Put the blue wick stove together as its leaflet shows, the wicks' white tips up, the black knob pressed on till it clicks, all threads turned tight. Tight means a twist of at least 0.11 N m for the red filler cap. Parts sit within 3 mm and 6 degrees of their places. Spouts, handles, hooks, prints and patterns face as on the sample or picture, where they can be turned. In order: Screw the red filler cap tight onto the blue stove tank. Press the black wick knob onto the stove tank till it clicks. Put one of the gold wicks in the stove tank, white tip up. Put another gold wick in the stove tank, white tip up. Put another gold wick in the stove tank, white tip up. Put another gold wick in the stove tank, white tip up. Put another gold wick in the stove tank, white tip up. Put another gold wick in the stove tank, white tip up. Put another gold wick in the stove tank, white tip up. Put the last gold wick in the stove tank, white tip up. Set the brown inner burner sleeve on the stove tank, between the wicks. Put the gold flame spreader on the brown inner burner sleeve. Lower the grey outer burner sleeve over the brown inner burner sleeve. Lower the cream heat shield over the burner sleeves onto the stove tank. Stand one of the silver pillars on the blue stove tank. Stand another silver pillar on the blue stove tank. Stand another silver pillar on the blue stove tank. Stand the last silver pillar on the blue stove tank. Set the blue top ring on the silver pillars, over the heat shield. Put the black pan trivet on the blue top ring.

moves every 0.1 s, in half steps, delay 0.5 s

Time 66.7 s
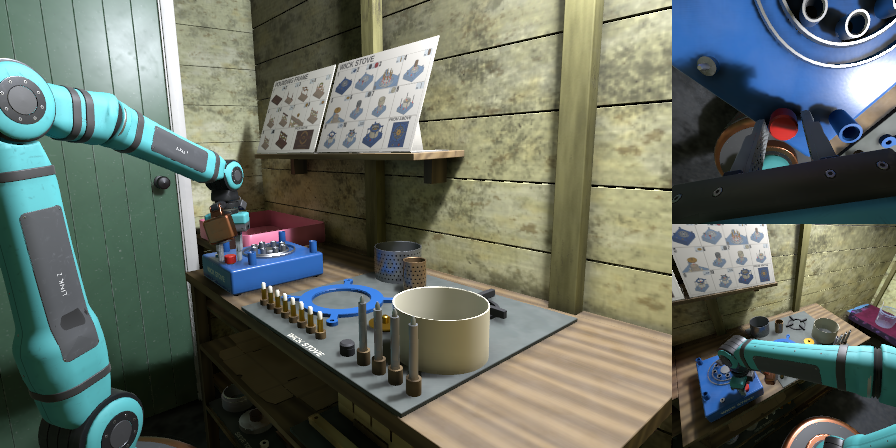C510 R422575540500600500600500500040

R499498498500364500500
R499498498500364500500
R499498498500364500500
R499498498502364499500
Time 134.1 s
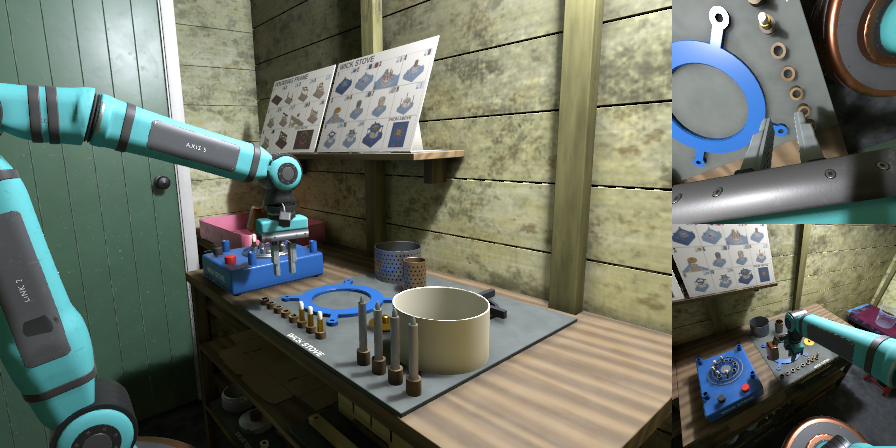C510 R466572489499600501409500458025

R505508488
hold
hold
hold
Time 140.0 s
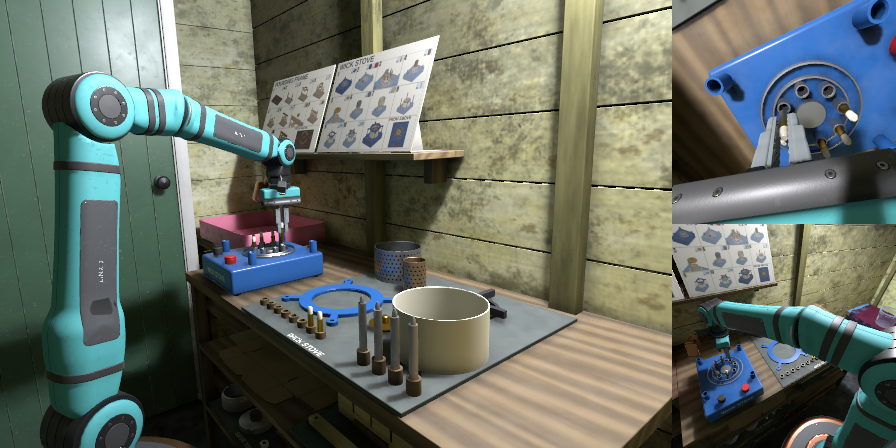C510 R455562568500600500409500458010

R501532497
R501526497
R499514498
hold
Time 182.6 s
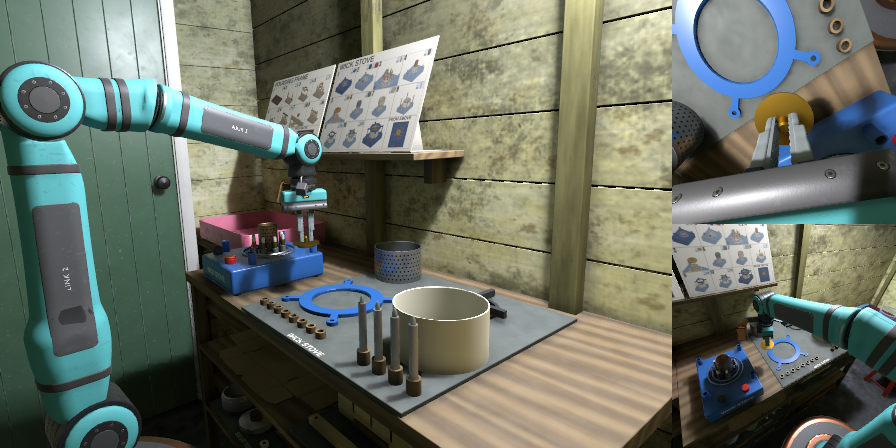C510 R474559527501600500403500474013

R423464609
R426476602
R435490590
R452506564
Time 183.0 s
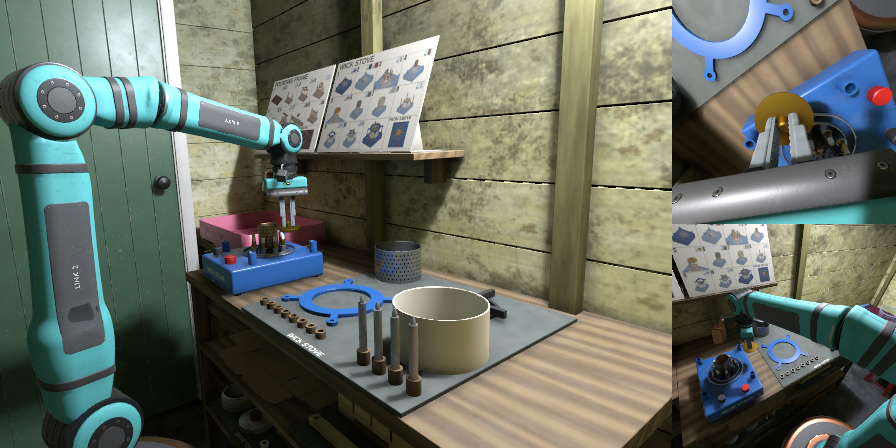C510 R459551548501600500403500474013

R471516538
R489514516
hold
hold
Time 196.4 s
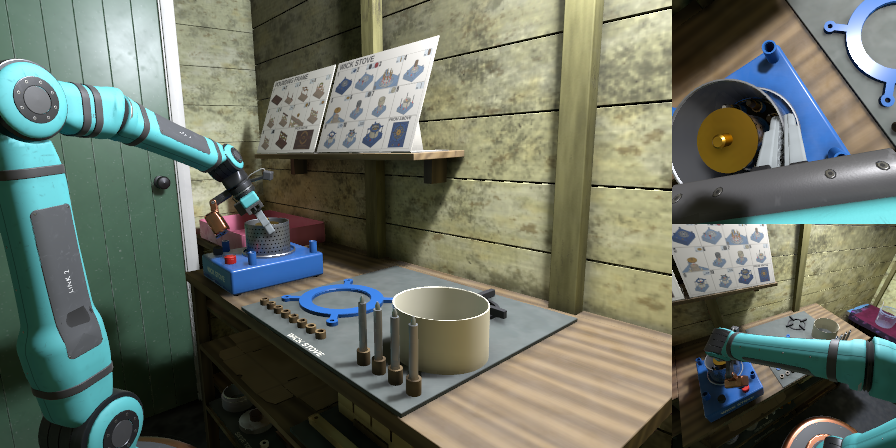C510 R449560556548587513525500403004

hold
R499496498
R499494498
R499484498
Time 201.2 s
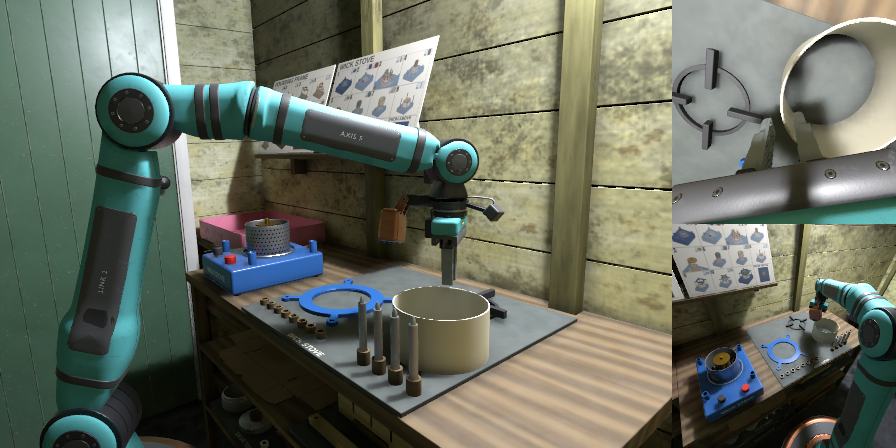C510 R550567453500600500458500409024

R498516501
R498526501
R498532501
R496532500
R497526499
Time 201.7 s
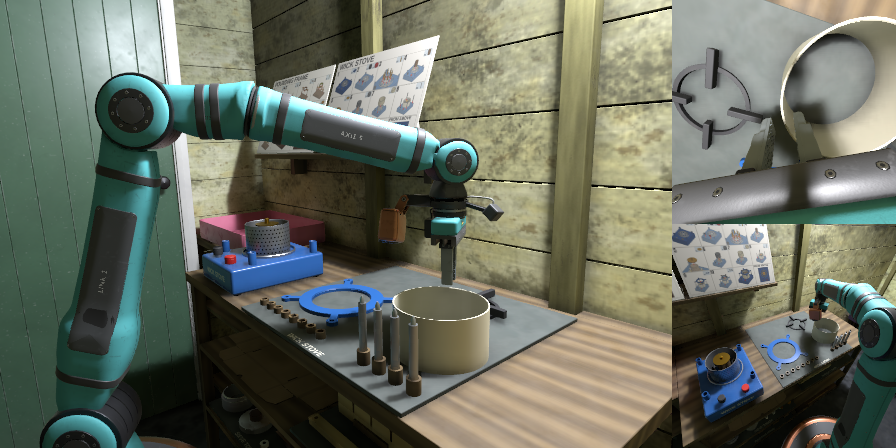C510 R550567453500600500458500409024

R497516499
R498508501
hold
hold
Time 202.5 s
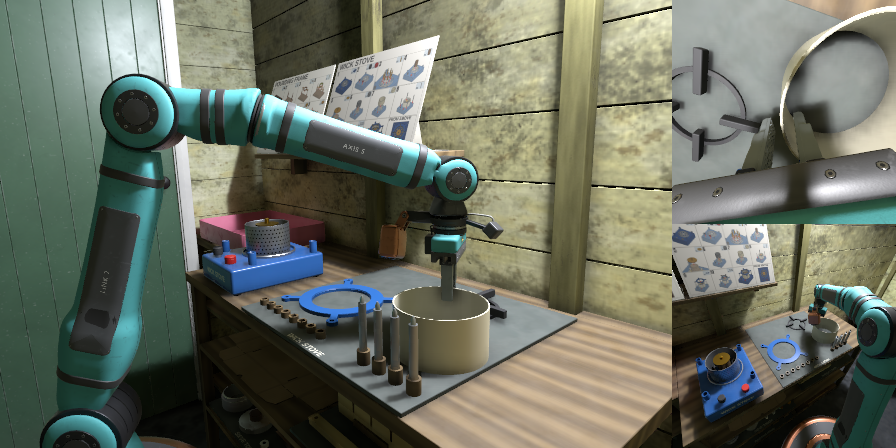C510 R550575453500600500458500409024

hold
hold
hold
hold
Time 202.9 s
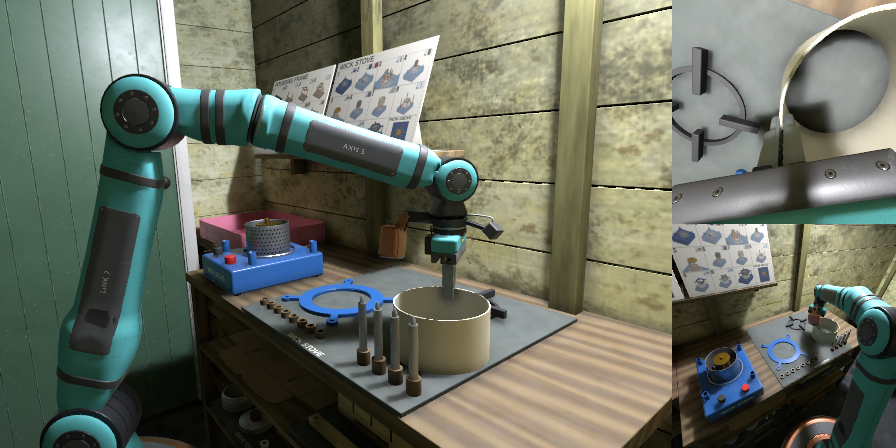C510 R550575453500600500458500409002

R497496502
R495486503
R492472507500502500500
R482458520500508500500
R469452537500516500500
R452446556498524501500
R440444571497532499500
R427444585498536501500
R421446594500540500500
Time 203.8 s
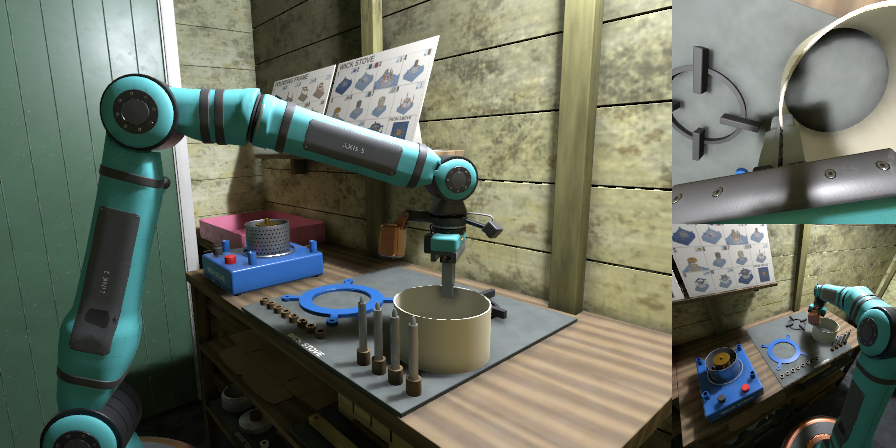C510 R549573454500600500457500410001

R419452595500540500500
R423456590500538500500
R440466571500530500500
R457476549500522500500
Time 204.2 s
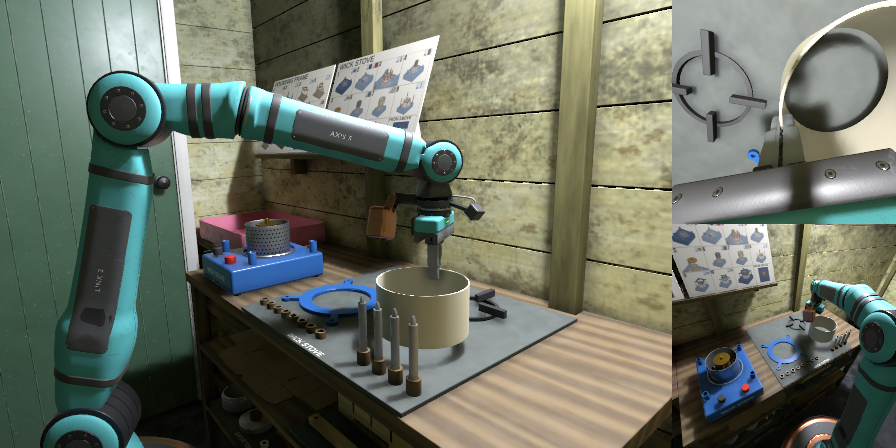C510 R542565463500600500444500417001

R476486526
hold
hold
hold
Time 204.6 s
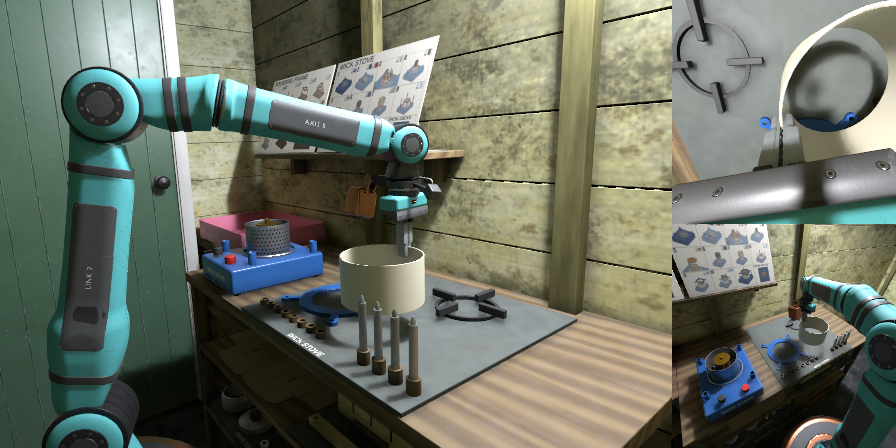C510 R529557479501600500426500432001

hold
R497496499499500503500
R495492503499502503500
R488484512498506501500
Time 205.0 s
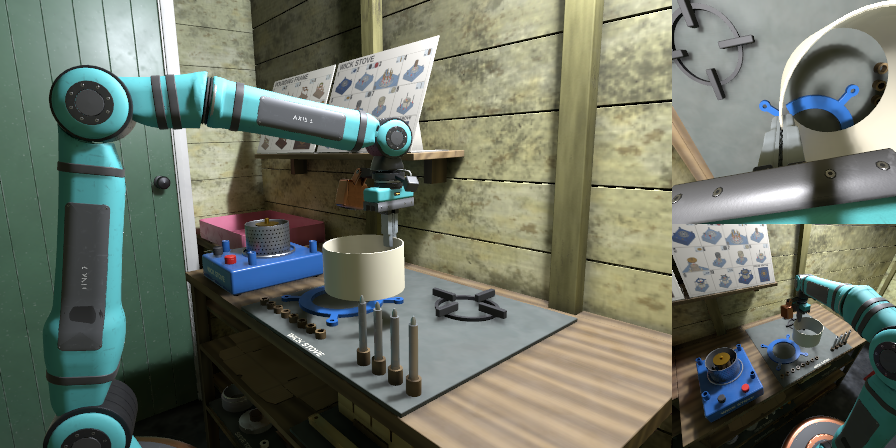C510 R525555484501600500422501438001

R475474529498512501500
R456464552498522501500
R441458572498530501500
R427456588500538500500
R420452596500540500500
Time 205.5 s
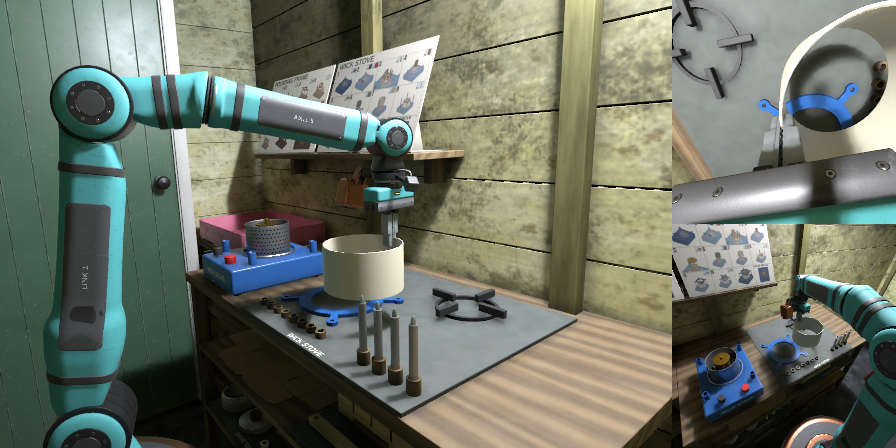C510 R525555484500600500421500439001

R418452600500542500500
R419450602498542501500
R420450601500542500500
R420448601501542502500
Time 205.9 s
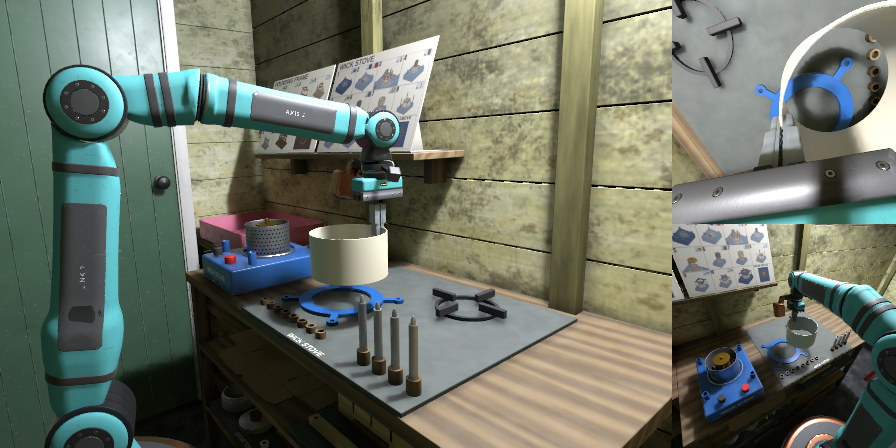C510 R516549495500600500412500452001

R419450599501542502500
R419450602501542502500
R419454602500542500500
R416456601500542500500
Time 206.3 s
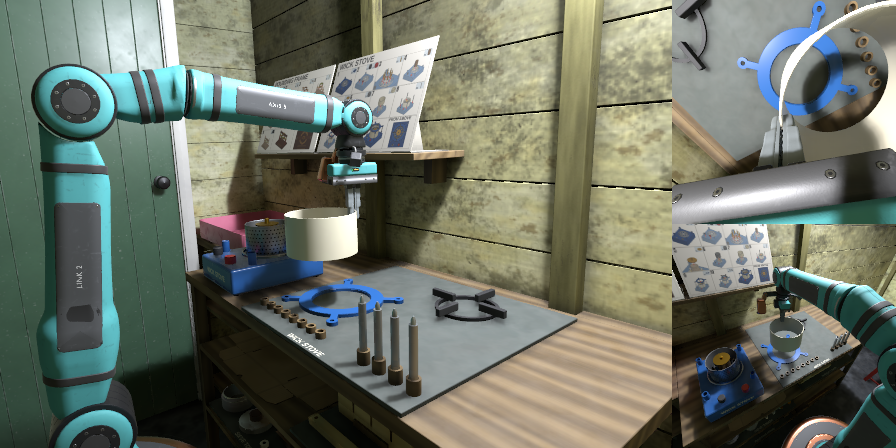C510 R503541513500600499403500476001

R416462601501542502500
R414466602501542502500
R411472601501542502500
R414482598501538502500
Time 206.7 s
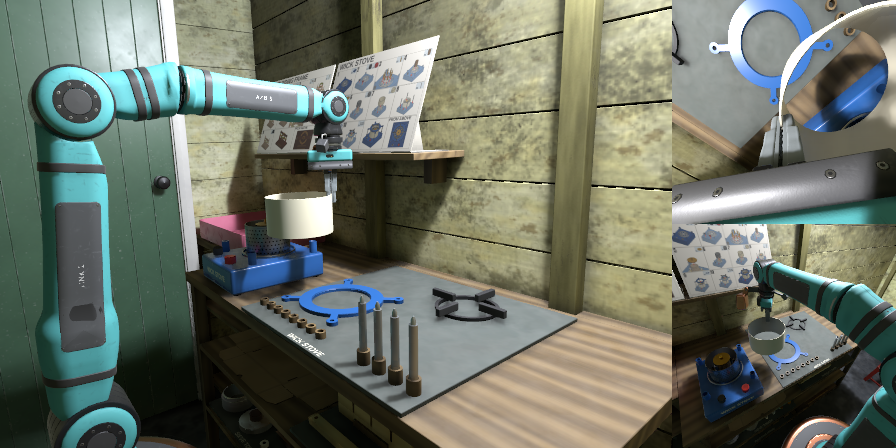C510 R490533530500600499400500501001

R417492591501534502500
R433506575501524502500
R453514551
R476516526
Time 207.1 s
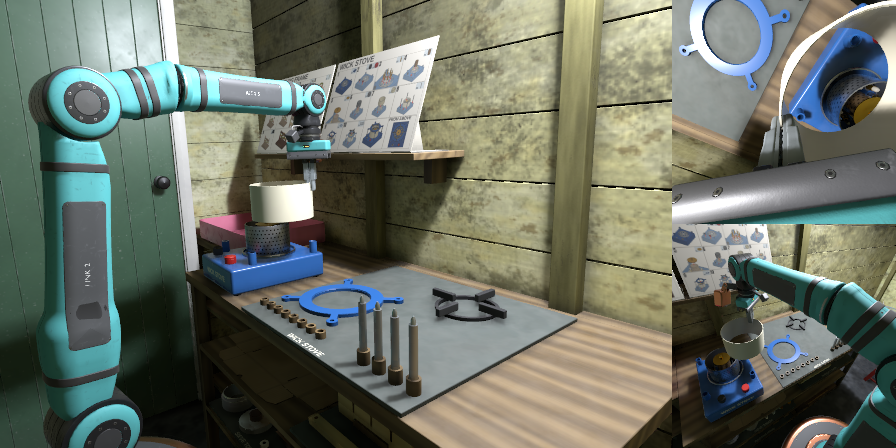C510 R476528548500600499404500527001

R489508509
R496502500
hold
hold
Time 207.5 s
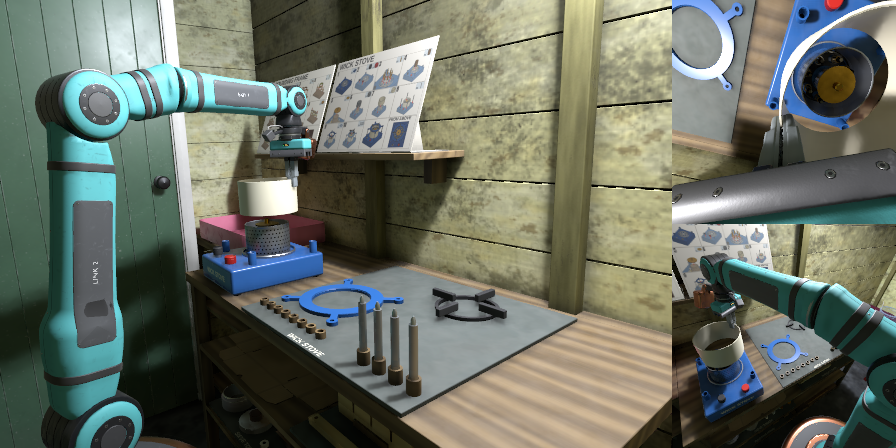C510 R464528560500600499409501542001

hold
hold
hold
R501496495
hold
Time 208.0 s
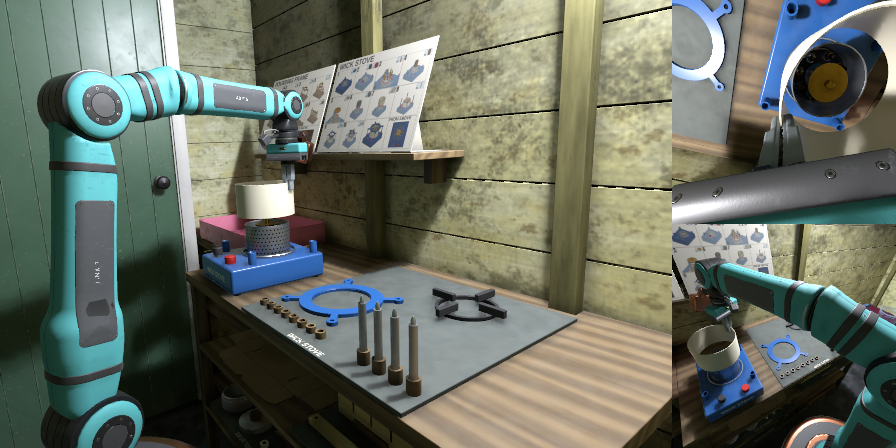C510 R462530563500600499409500542001

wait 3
R498502497
R500512496
R500528496
R500542496
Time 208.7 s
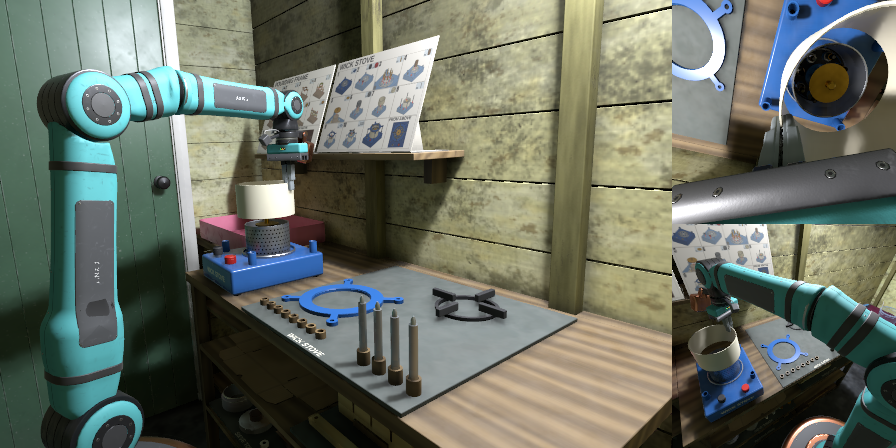C510 R463530562500600499409500542001

R499560498
R499576498
R499586498
R498588497
R498576497
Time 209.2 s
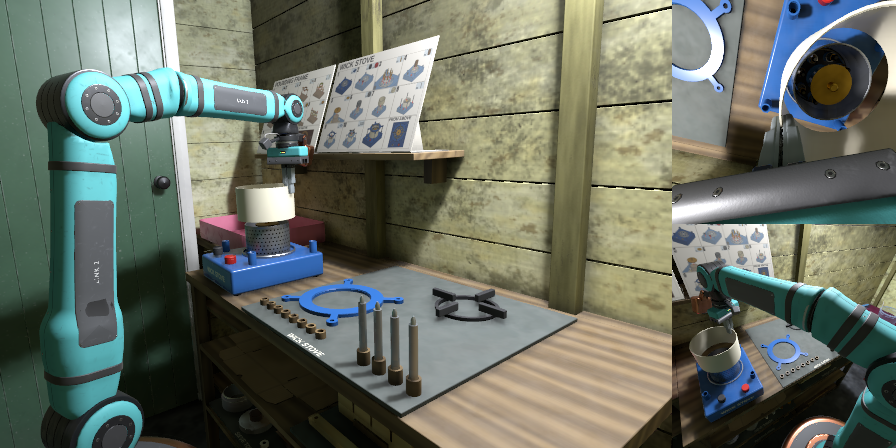C510 R463534562500600499409500542001

R498562497
R499544498
R499528498
hold
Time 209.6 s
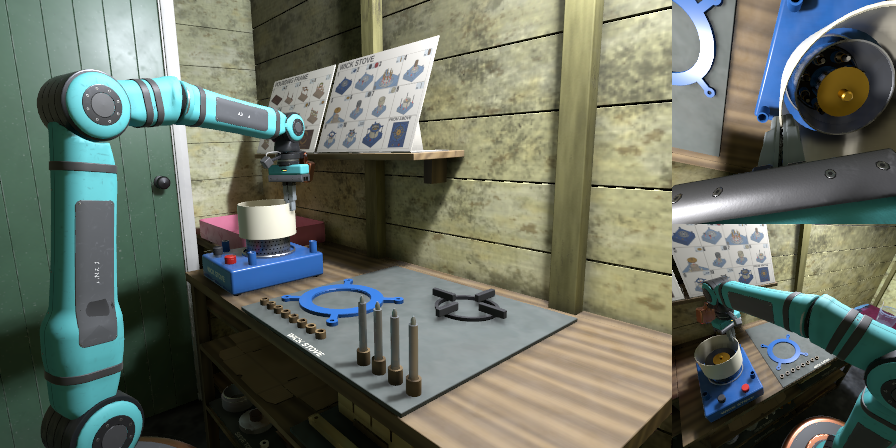C510 R463549562500600499409500542001

hold
R499500498501500502500
hold
hold
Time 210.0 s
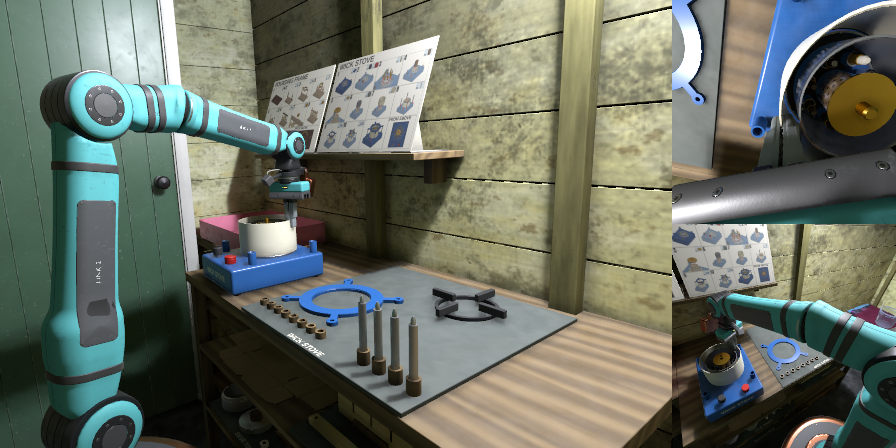C510 R463559562500600499409500542001

hold
R499496498
hold
hold
hold
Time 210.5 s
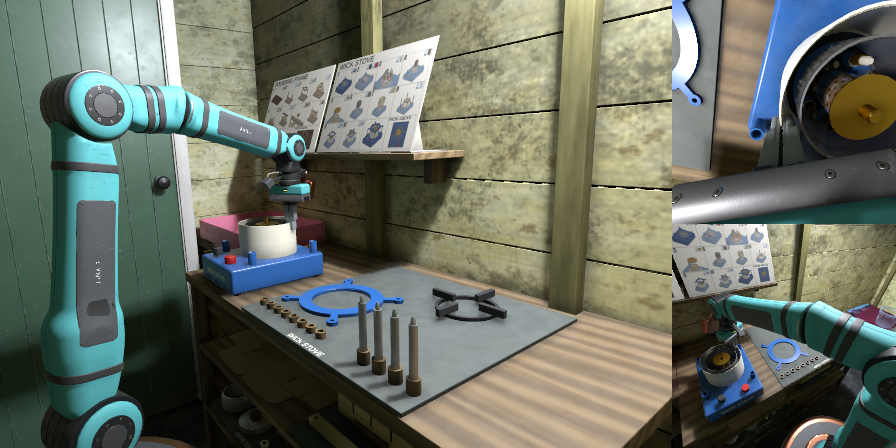C510 R463559562500600500409500542001

R499498498500500500511
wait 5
R500492496
R500480496
R500466493
R502454487
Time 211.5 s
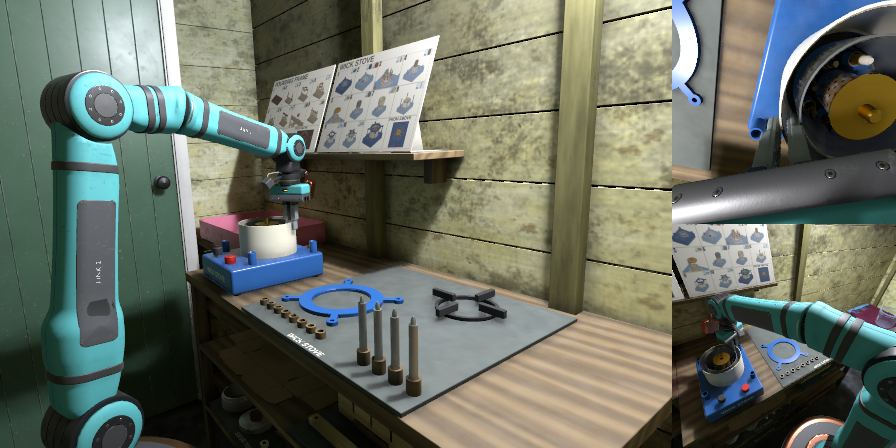C510 R463559562500600500409500542012

R508450470500498500500
R518458440500496500500
R528470406500492500517
R536486384500486500500
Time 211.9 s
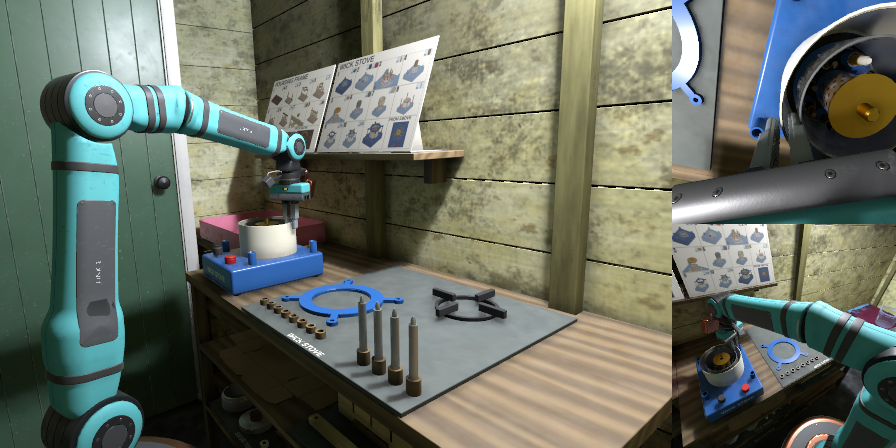C510 R463557562500600500409500542012

R540494372500482500500
R541502366499480498500
R541506366499480498500
R541508366499478498500
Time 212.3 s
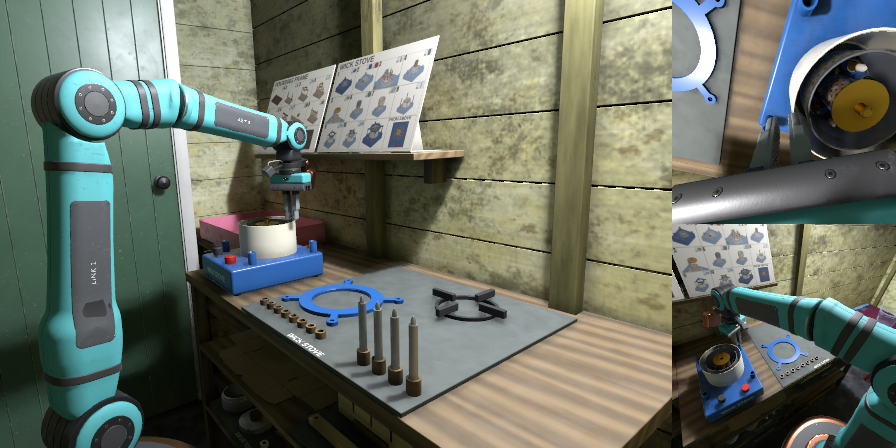C510 R465550556500600500409500541014

R541510366500478500500
R541512366500478500500
R541512366499480498500
R541512366499478498500
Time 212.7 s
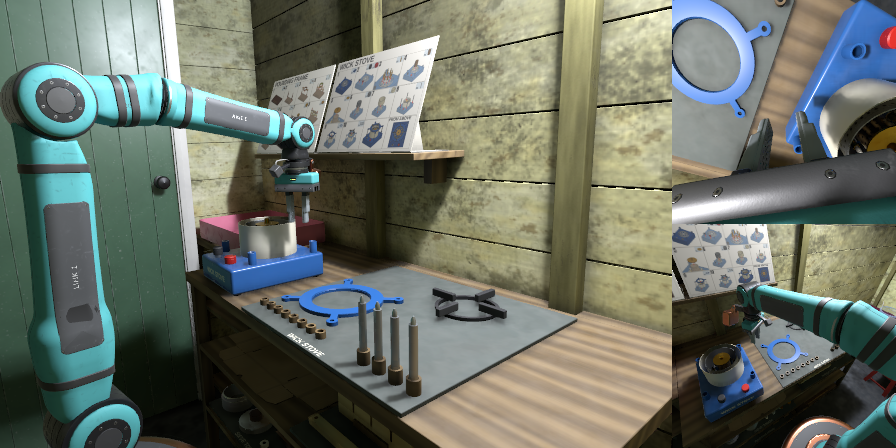C510 R471550535500600500405500531029

R541510366497478499500
R541510366497478499500
R541510366497480499500
R541512366499480498500
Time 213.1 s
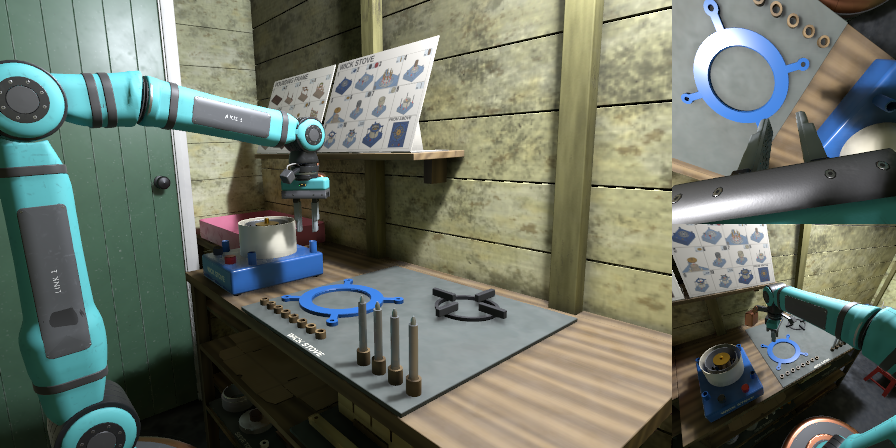C510 R479552509500600501402499517029

R541510366499480498500
R541508366499478498500
R541508366497478499500
R543508365497478499500
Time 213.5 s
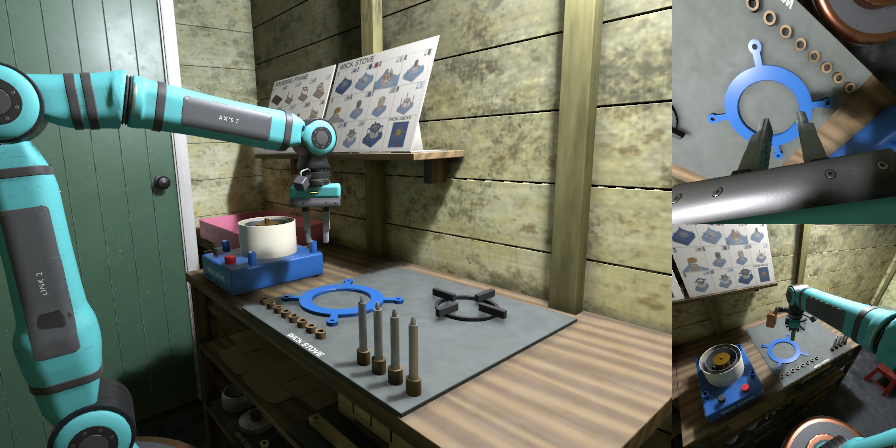C510 R486554487500600500400500505029

R543506365497478499500
R543506365497480499500
R541506369497480499500
R539508377498484501500
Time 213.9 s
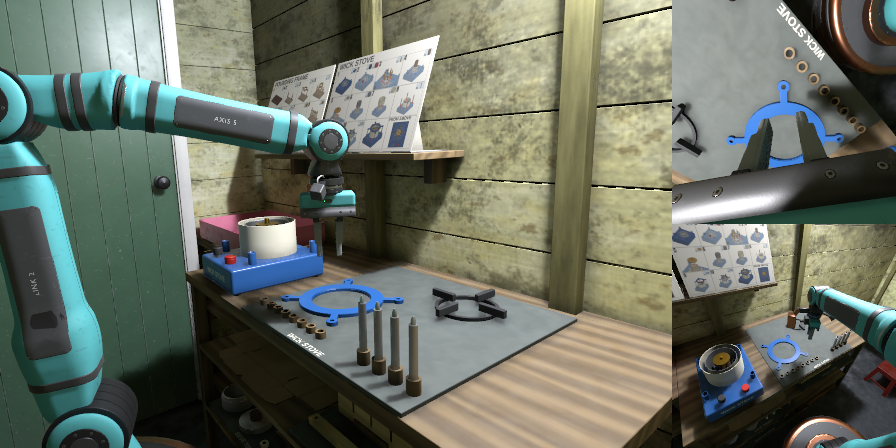C510 R493556464500600501400500492029

R534510393498488501500
R526514422
R515514451499496498500
R506508475
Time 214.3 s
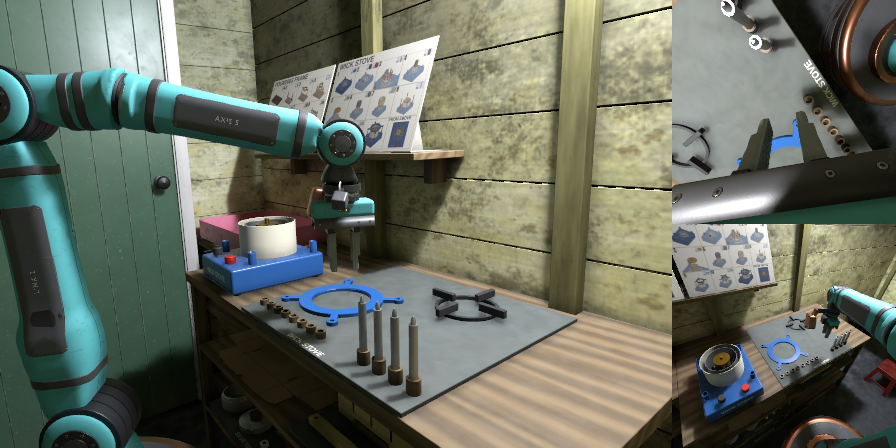C510 R501558441500600501402500480029

hold
hold
hold
hold
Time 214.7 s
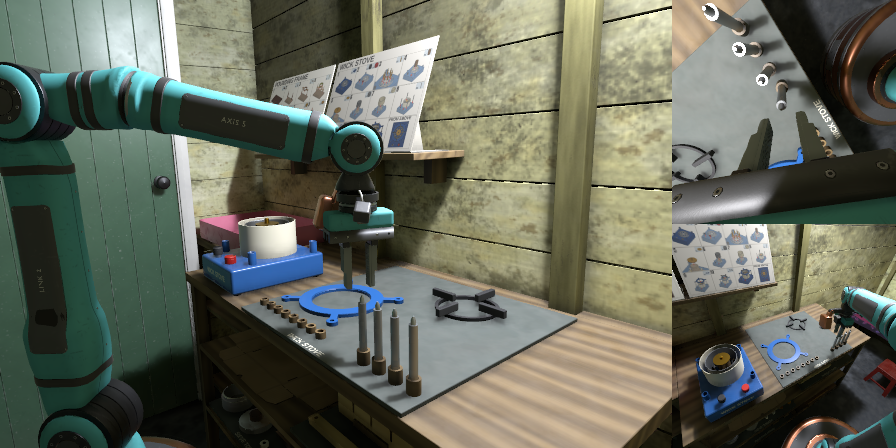C510 R505560426499600501403500474029

hold
R497498502
R496498505
hold
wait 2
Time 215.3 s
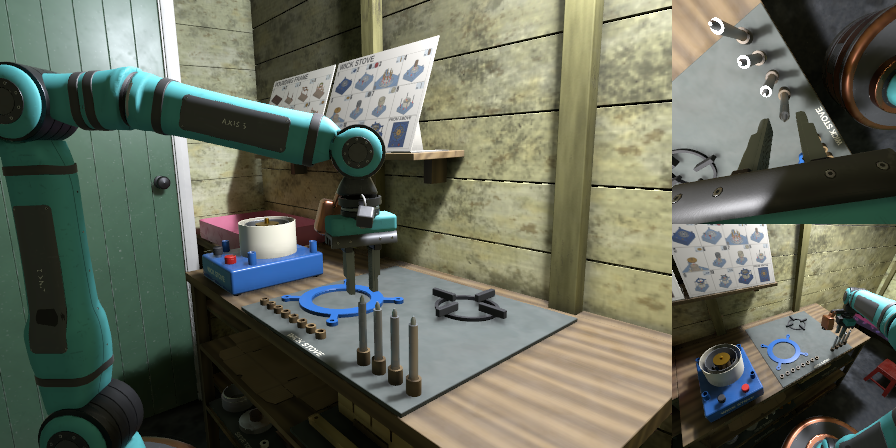C510 R506561425500600500403500474029

R497502499
R497510499
R497524499
R498536501
R498544501
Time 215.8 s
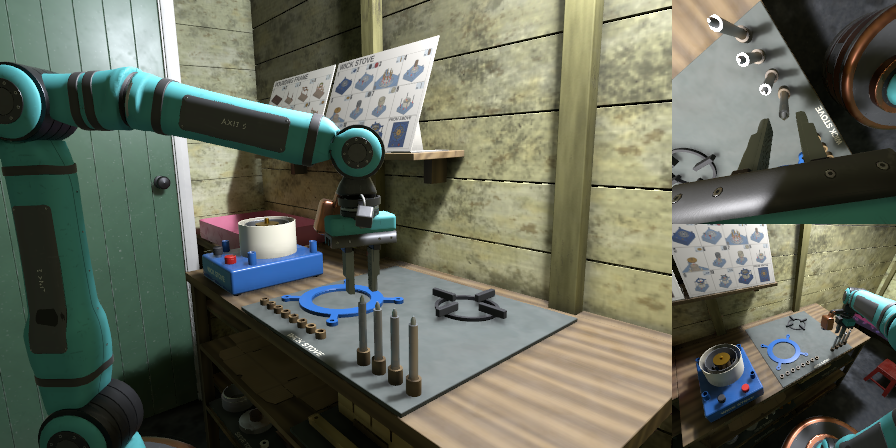C510 R506561426500600500403500474029

R498544501
R497536499
R497524499
R498512501
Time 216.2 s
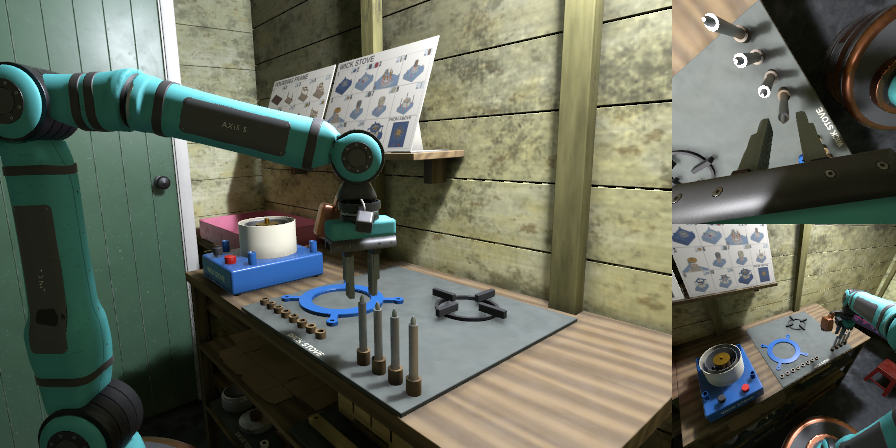C510 R506563426500600500403500474029

hold
hold
R497498499500500500480
hold
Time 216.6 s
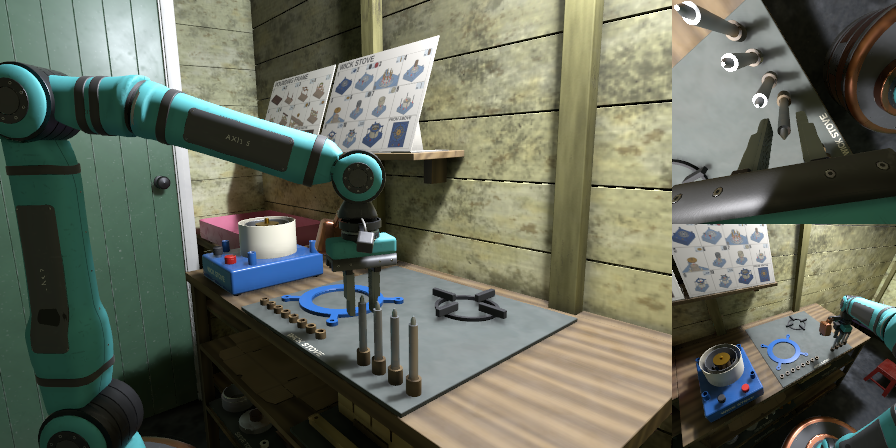C510 R506571426500600500403500474029

hold
hold
hold
R498498501500500500496
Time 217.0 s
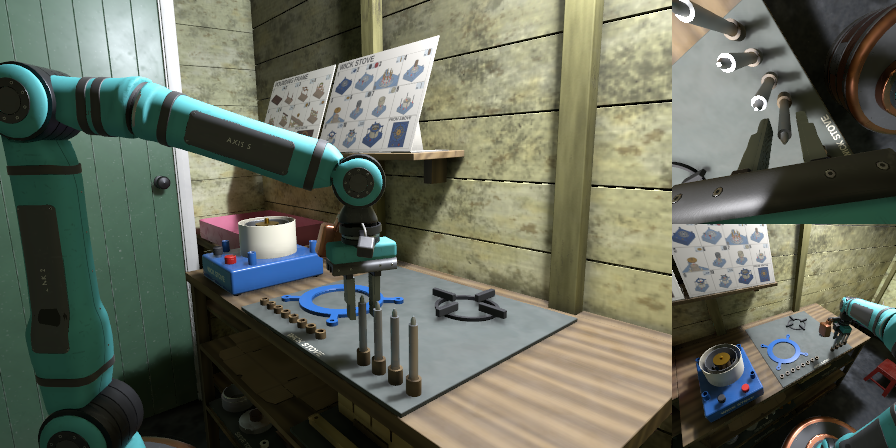C510 R506572426500600500403500474023

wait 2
R496496500
R496484500
R497468502
R497446507
R494430517
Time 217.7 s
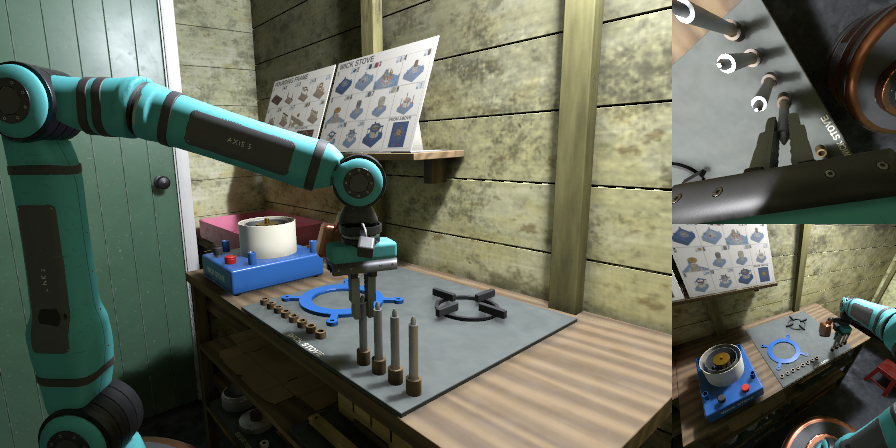C510 R506572426500600500403500474013

R484424547
R473428579
R463438606
R458448621500500500500
R456456626
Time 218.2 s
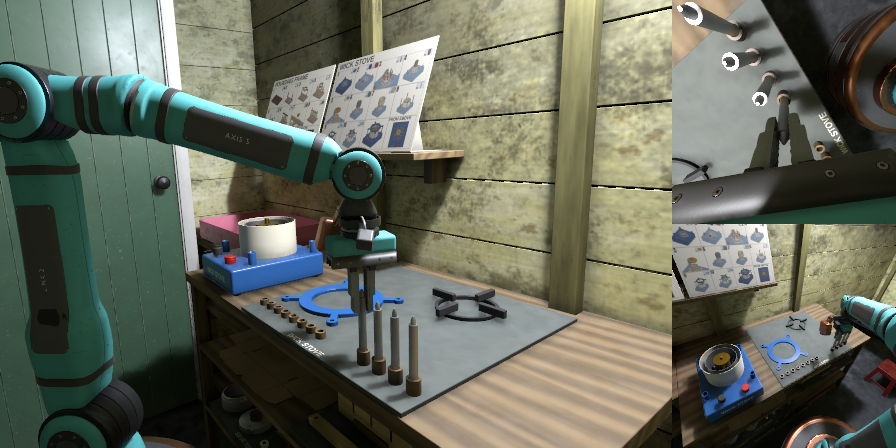C510 R506568426500600500403500474013

R457460630
R457464630
R455466632
R455468632
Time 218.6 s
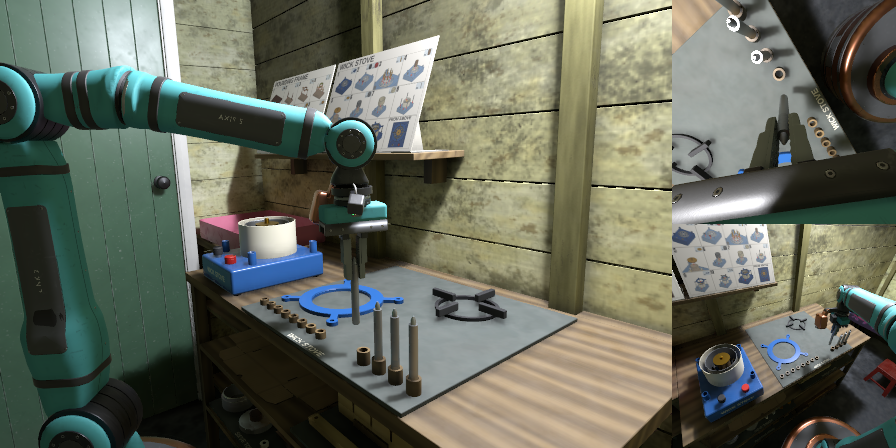C510 R502556437500600500403500474013

R455470632
R456470633
R456470633
R456468633
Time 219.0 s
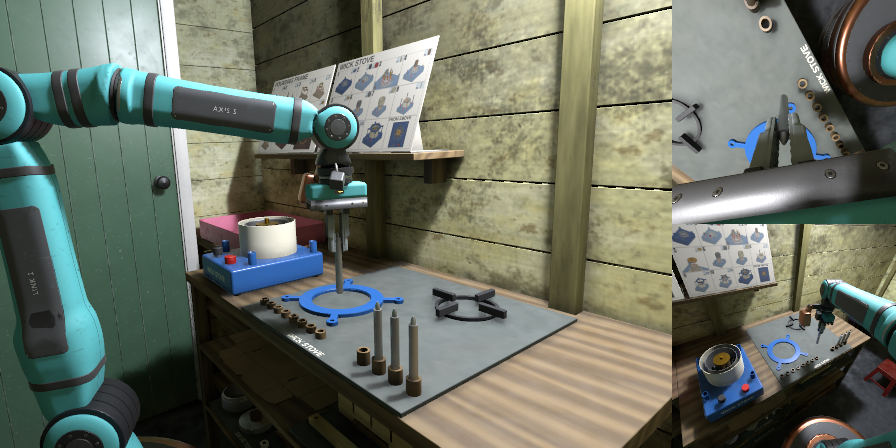C510 R495549459500600499403500474013

R455470632
R457468630
R457470630
R456470633
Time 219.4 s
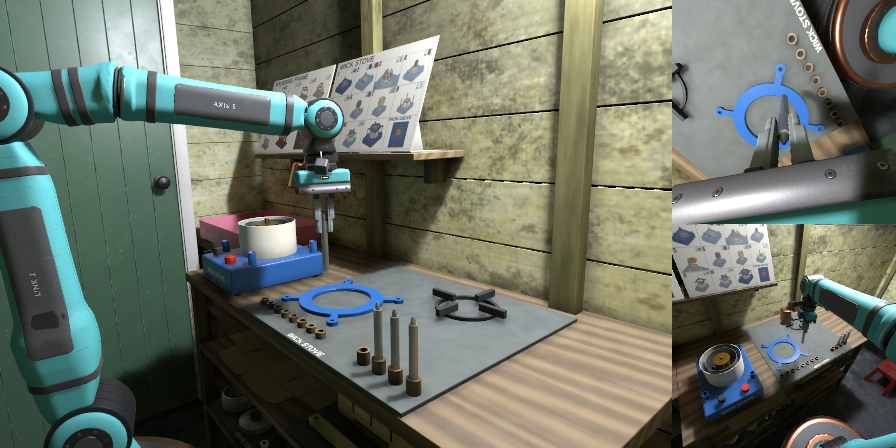C510 R487544484500600499403500474013

R456470633
R456470633
R458470632
R457470630
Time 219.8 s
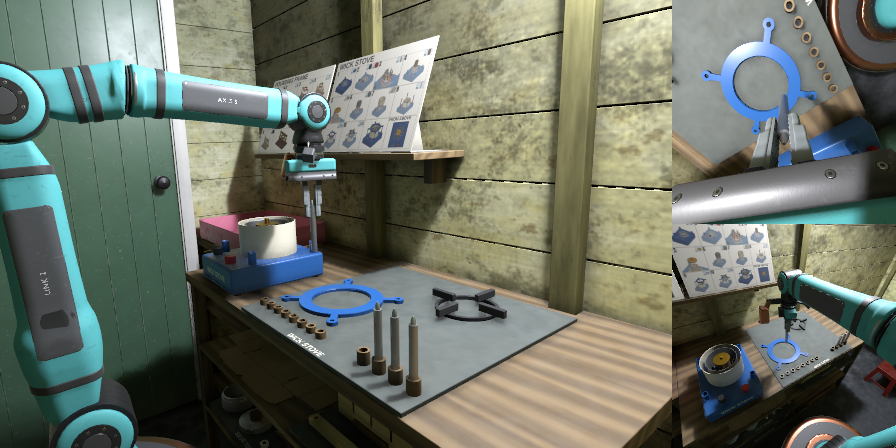C510 R480539506500600499403500474013

R457470630
R456470633
R456468633
R458470632
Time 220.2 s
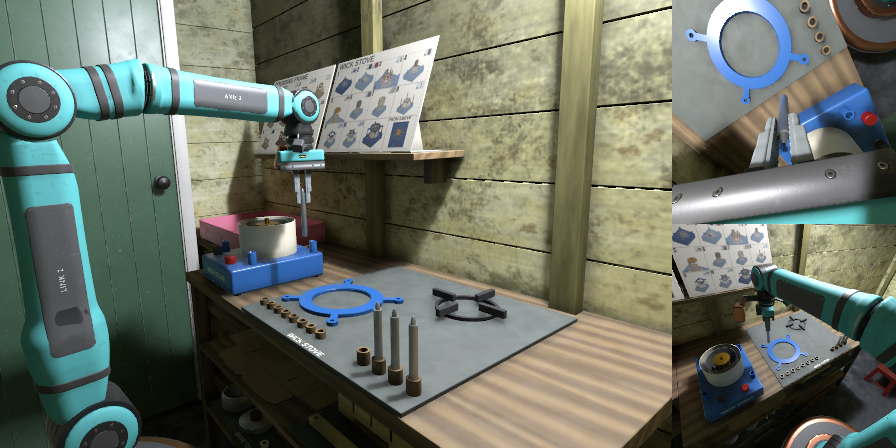C510 R474534526500600500403500474013

R457470630
R457474630
R457478630
R457490630
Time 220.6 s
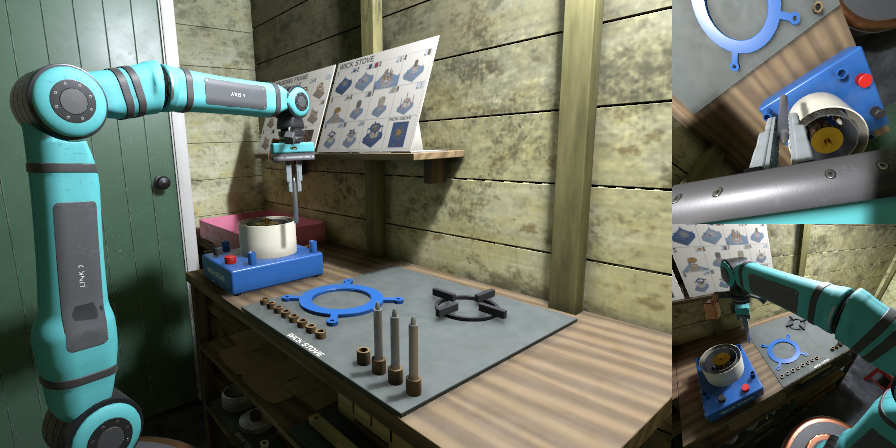C510 R466529551500600500403500474013

R457504628
R461532618
R466558604
R473584576
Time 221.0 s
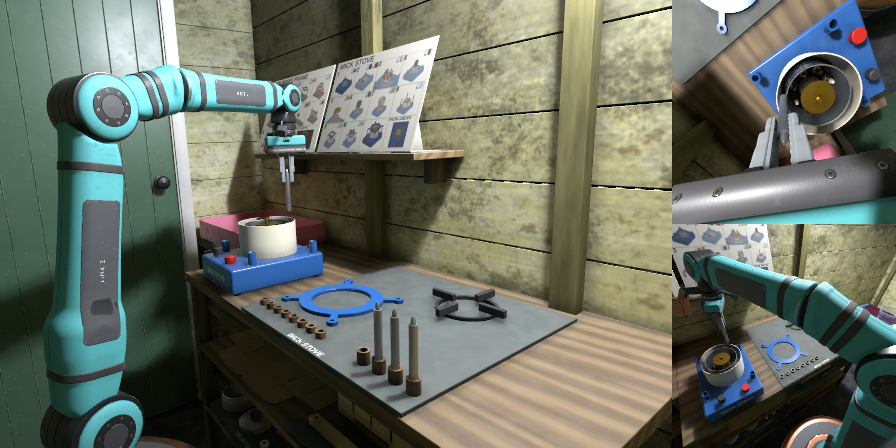C510 R460524571500600500403500474013

R482594548
R490580522
R497558507
R498530501
